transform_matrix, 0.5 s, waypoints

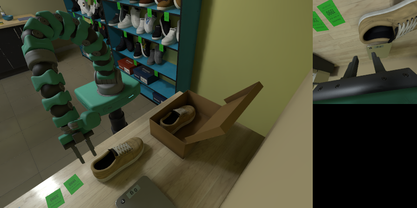R 443 -352 175, 55 -5 -83, 0 100 -6, 38. Camera 891 -386 750, -55 51 -66, 69 72 -3
matrix: -0.836 0.003 0.549 0.443 -0.030 0.998 -0.051 -0.352 -0.548 -0.059 -0.834 0.175; gripper: 0.038

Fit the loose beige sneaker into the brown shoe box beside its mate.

matrix: -0.831 0.006 0.557 0.454 -0.028 0.998 -0.053 -0.359 -0.556 -0.060 -0.829 0.082
